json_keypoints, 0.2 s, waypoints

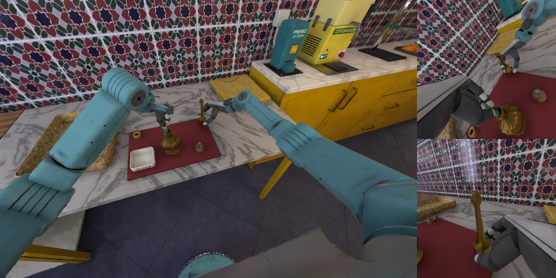R 678 -160 855, -11 69 -72, 98 17 2, 29, tips 15 24 124, 20 69 125, 3 68 125. L 579 7 965, 0 0 -100, -94 34 0, 4, tips 15 -37 124, 21 -54 125, 4 -57 125. Base. Camera 156 -24 1328, 63 -20 -75, -30 -95 0
{"right": {"points": [691.2, -242.7, 941.1, 654.1, -164.7, 854.2, 702.6, -156.2, 855.1], "thumb": [14.6, 24.4, 124.1], "index": [20.4, 68.7, 125.4], "middle": [3.3, 68.5, 125.5]}, "left": {"points": [578.6, 7.3, 1084.6, 567.4, 11.5, 964.6, 589.7, 3.3, 964.6], "thumb": [14.9, -36.6, 123.7], "index": [21.2, -54.0, 125.2], "middle": [3.8, -56.7, 125.2]}, "base": [0.0, 0.0, 0.000]}

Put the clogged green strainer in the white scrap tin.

{"right": {"points": [691.1, -242.5, 941.5, 661.4, -163.2, 854.7, 695.2, -157.3, 855.4], "thumb": [18.0, 58.4, 111.1], "index": [19.7, 45.0, 117.3], "middle": [4.8, 55.4, 121.1]}, "left": {"points": [573.1, 44.4, 1094.3, 563.1, 46.7, 974.3, 581.9, 40.0, 974.3], "thumb": [16.1, -45.3, 120.8], "index": [20.3, -48.2, 123.0], "middle": [4.1, -52.2, 123.4]}, "base": [-0.4, 0.5, 0.000]}
